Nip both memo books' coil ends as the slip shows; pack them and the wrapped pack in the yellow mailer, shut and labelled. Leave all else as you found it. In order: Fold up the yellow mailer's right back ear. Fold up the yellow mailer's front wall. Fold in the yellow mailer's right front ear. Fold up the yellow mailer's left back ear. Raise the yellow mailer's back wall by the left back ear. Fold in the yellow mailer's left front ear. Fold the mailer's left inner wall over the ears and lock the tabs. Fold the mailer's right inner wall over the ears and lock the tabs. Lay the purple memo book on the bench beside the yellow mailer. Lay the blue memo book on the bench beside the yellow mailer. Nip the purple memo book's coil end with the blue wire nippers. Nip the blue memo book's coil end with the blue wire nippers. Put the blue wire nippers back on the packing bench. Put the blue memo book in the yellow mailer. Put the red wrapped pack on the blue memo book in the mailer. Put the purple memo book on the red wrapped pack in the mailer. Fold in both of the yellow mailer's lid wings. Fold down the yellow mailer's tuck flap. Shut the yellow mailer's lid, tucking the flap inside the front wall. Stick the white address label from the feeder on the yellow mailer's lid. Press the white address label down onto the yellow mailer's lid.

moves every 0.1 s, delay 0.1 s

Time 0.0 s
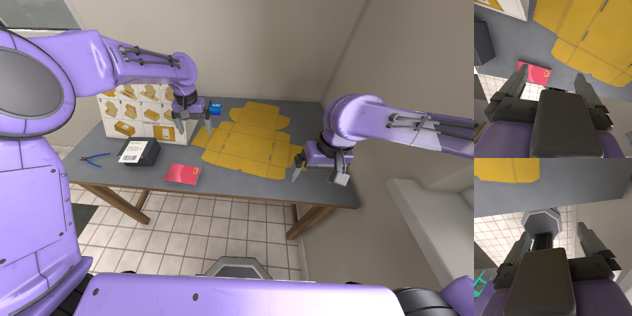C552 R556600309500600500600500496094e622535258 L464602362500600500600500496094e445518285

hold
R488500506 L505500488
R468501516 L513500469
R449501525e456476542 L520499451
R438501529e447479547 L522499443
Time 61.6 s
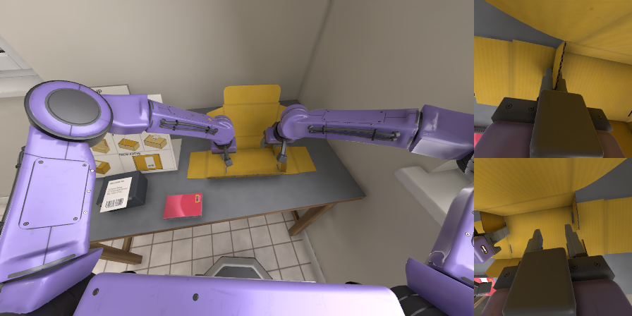C552 R536618360486588546599510511061e604542287 L489638361498597525600500507007e435540303

R536504498517505493496e519500482
R525516498513504495500e516509491
R515526498508502497497
R507536498504500499500
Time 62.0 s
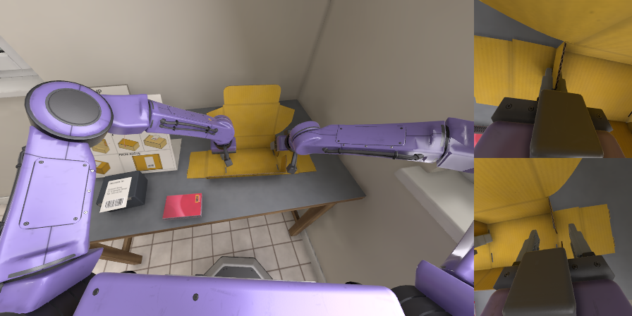C552 R547619359495578562600501507058e611541280 L489639361498597525600500508007e435540303

R503539498502500500500
R501529499
R499516500501500500500
hold
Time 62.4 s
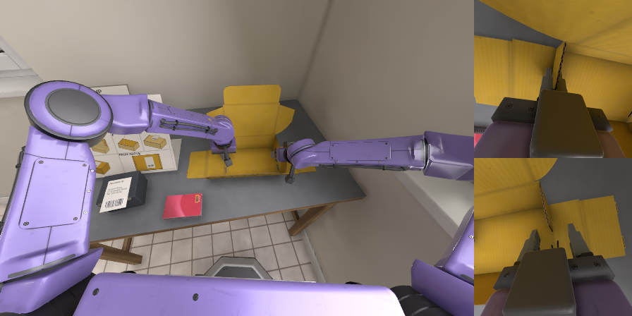C552 R548630358495577564600500507058e612547282 L489639361498597525600500508007e435540303

hold
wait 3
R500500501
hold
hold
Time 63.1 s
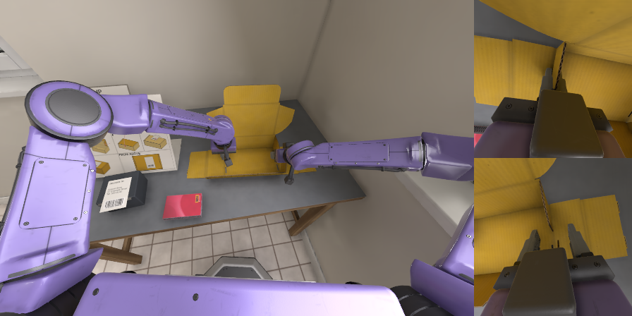C552 R548631358495576565600500507058e612547283 L489639361498597525600500508007e435540303

hold
R500506503
R500510505499501500500
R499512510
R498509514499501500488
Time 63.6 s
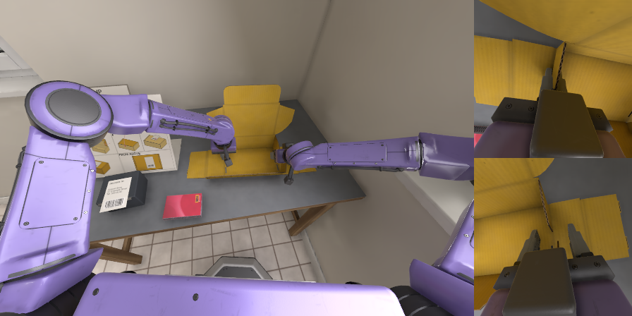C552 R548632359496576564600500507058e611548283 L489639361498597525600500508007e435540303

R497508516
R496508515500500500477
R495508512
R494507509501500500480
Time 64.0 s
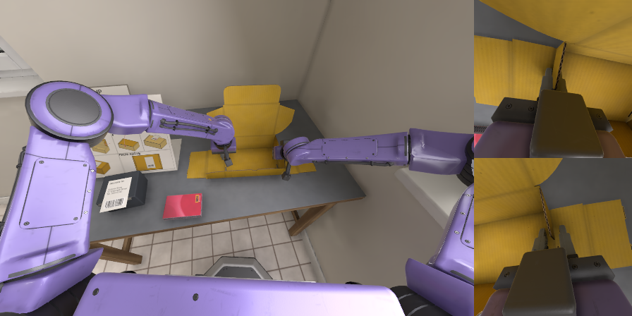C552 R547634364496577563600500507026e608548286 L489639361498597525600500508007e435540303

R496506506
hold
R500507505 L499505501
L499503501
hold
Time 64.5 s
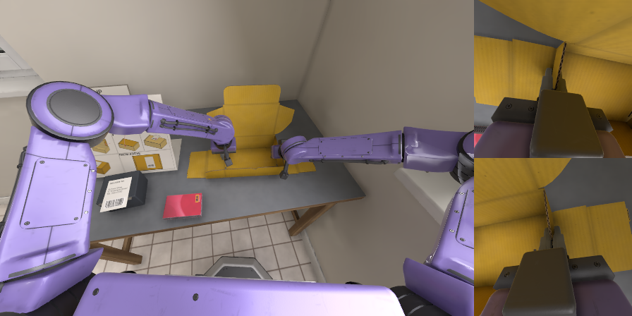C551 R546634365496577564600500507007e607548288 L489639362498597525600500508007e435541304

L499502501499500500517
L499500501
R501507503 L499495500499500500510
R501510500495500499500 L499476497e492488493
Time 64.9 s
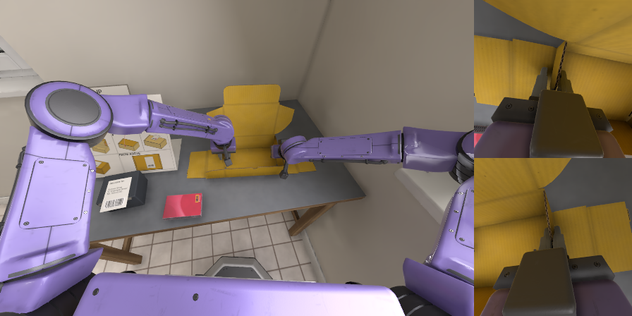C552 R546634365496577564600500507007e607548288 L489639361498597525600500507024e435540303

R501513498491500499500 L498456493e487478486
R501516496486500499500 L497443489e483471480
R501518496486501499500 L495444483499500500493e481470477
R501515497489501499500 L494459470498501497500e473474475
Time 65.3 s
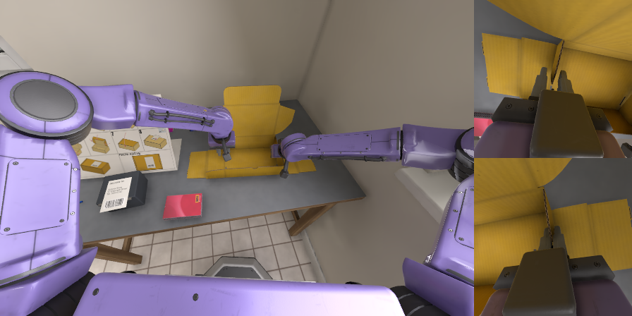C552 R546635364496582558600500507007e605547288 L488627359498597525600500507025e432534299

R501512499 L492475456497502493487e464479473
L489491443497502490500e456485471
L487497437497502489496e453490469
R501508500499500500500 L487502435496502489500e453495469
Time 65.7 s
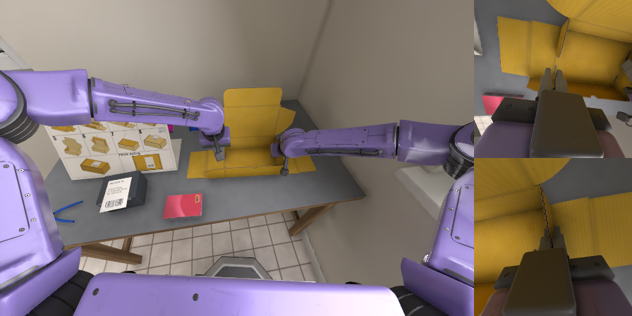C552 R546637363497586550600500506007e603547289 L486615346505597523600494506010e421526290

L488505438496503490495e456500471
R501508500 L491516451496502492500e469505482
L494527467e484507495
L497538486498501498500
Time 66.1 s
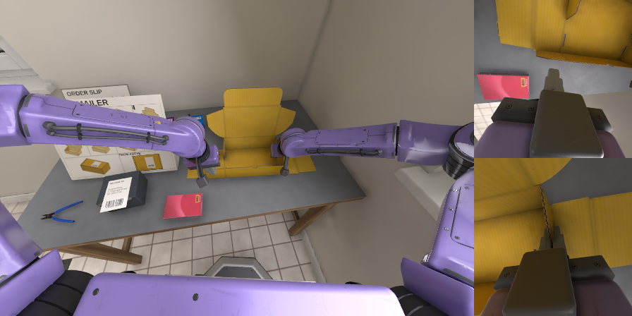C552 R546637363497587550600500507007e604547290 L482617325517596520598482503000e406525280

L498540500
L496530518
L493516533
L493506543e497518514
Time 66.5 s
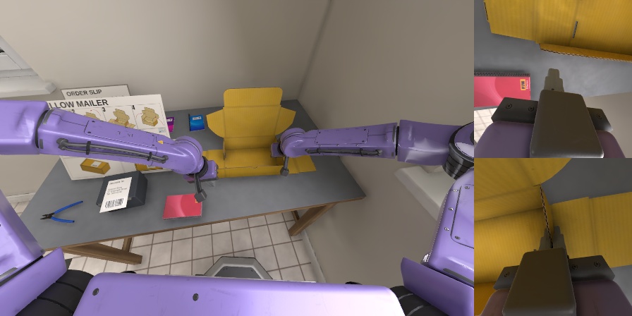C552 R546637363497587550600500506007e603547289 L480629322519596518598480503000e407528284

L496503546498499500500
L504504544496499499500
L514505542494500499500
L525507536492500499500
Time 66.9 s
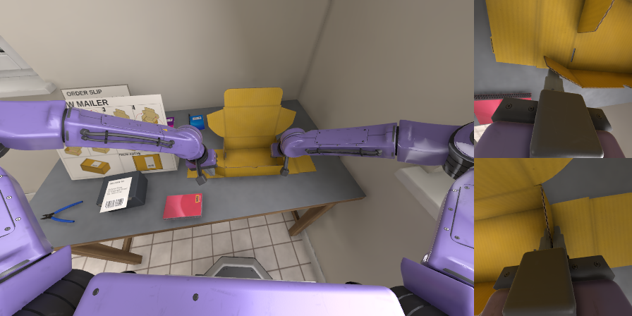C552 R546637363497587550600500506007e603547290 L479631337519597516598480504000e407535290

L534509528491500500500e533520528
L540510514491500500500e535518525
L543510502492500499500e534515520
L541508490493500499500e530509514
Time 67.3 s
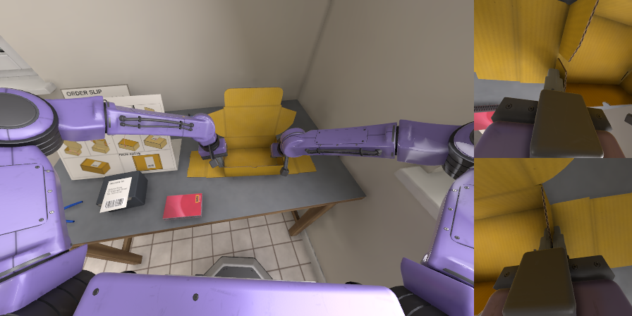C552 R546637363497587550600500506007e603547289 L488633347520598506598480506000e418541299

L534505486495500499500
L509497497501500500500
L482489513507500500511
L458483522509499503500
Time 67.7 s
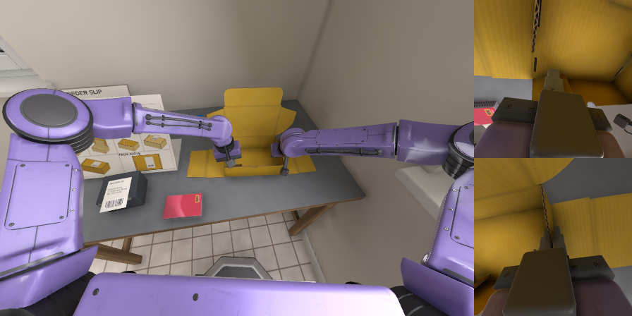C552 R546637363497587550600500506007e603547289 L500635343520598500598480507000e426543303

L448482520506500506527e471488484
L442487514501500510500e475493487
L439494511496500512540e479498490
L438505508494499510540e479503492
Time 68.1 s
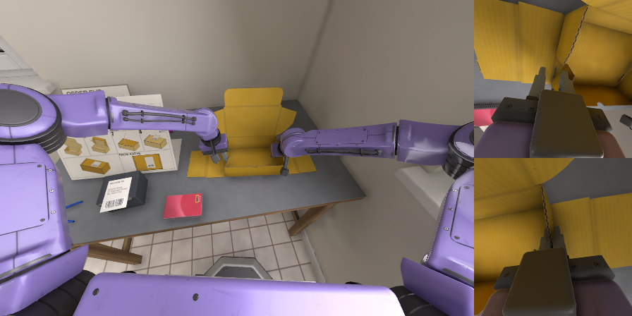C552 R546637363497587549600500506007e603547290 L484629350515599508599484505030e417539298

L442514507494499506532e477510494
L452521506496500503500e478514496
L464524505497500502500
L479525503498500501500
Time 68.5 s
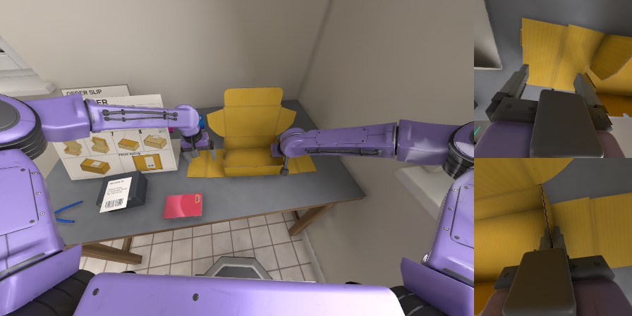C552 R546637363497587549600500506007e603547289 L465632352507600502600493507092e409541295

L491522502
L498516501
hold
hold
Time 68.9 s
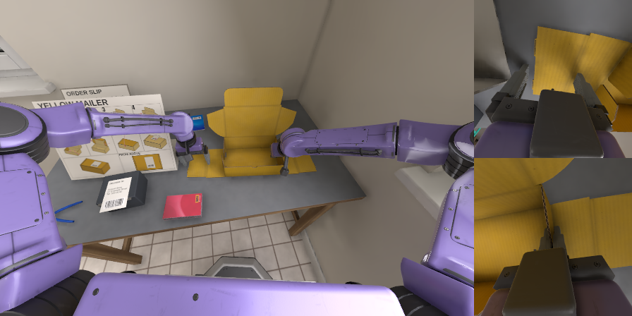C552 R546637363497587549600500506007e603547289 L459639352506600500600494507092e408545296

hold
L505501504500501500500
L510501506
L513501507
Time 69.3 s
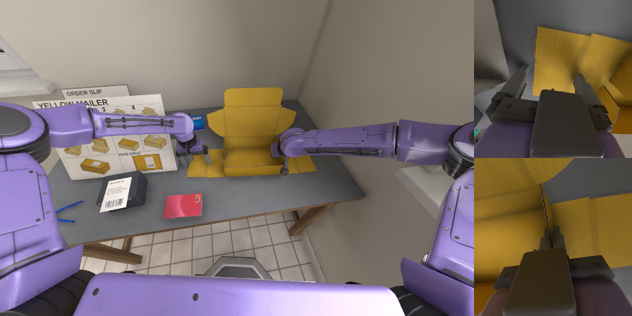C552 R546637363497587549600500506007e603547290 L459639353505600500600495507092e408545296

L512501505
hold
L506501502500501499500
L505501501
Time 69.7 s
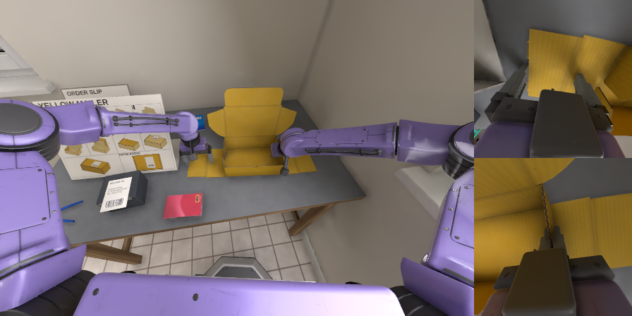C552 R546637363497587549600500506007e604547290 L462639354505600500600495506093e412545298

hold
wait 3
L504500501
L504496501
L505490501
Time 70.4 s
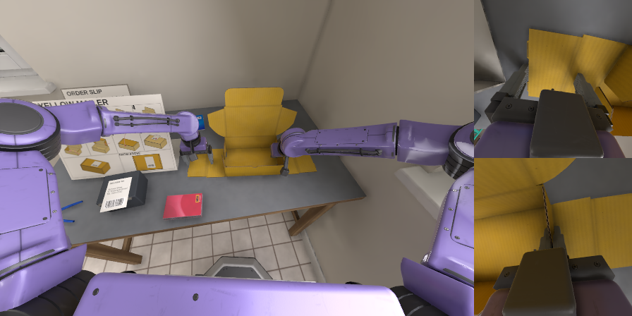C552 R546637363497587549600500506007e604547289 L462640354504600500600496505093e412545298

L506484501
L508481501e497495496
L510481501
L512480502
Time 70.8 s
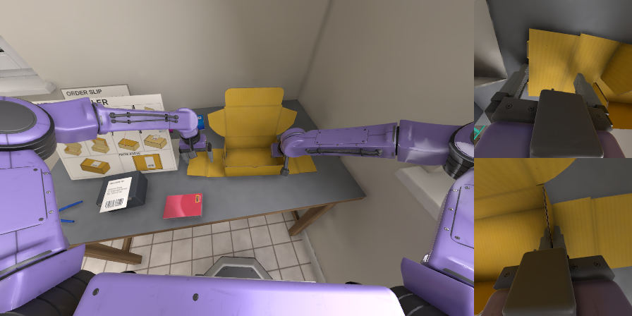C552 R547637363497587549600500506007e604547289 L463635354505600500600495505093e412543297

L514481502
L516482502
L518483501
L517485501
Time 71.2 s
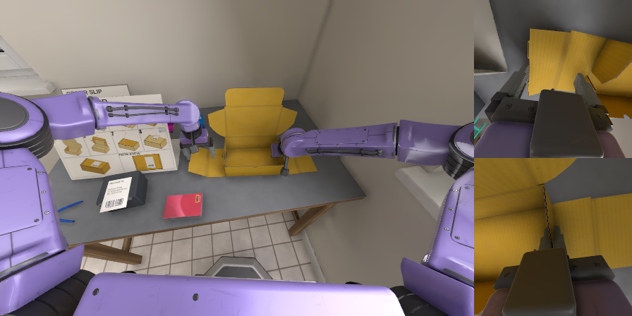C552 R547637363497587549600500506007e604547289 L466629354504600500600496505093e413541297

L506492501500500497500
L491502500500500495500
L479517500500500494500e473514494
L476528500500500494500
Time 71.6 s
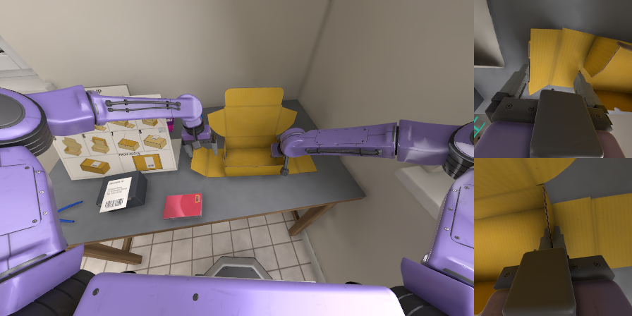C552 R546637363497587549600500506007e603547289 L467625354506600500600494505092e413539296

L482526500500500496500
R499507501 L490515500
hold
hold
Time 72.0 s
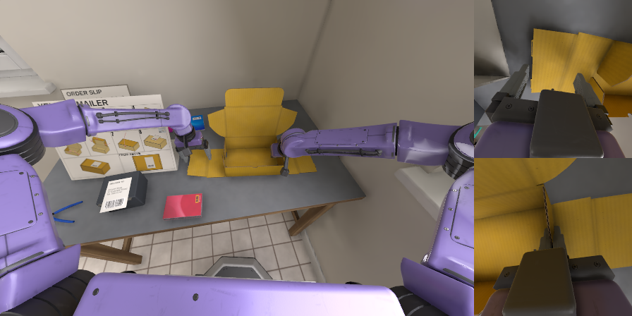C552 R546637363497587549600500506007e604547289 L461633354512599501599488505092e406545295

hold
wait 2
L500500501
hold
R500507501 L501500501
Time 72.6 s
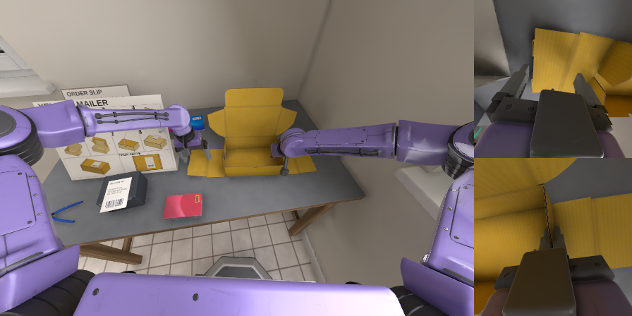C552 R546637363497587549600500506007e603547290 L461633354512599501599488505092e405544295

hold
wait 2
L500511502500500499500
L501520502500500498500
L504521502
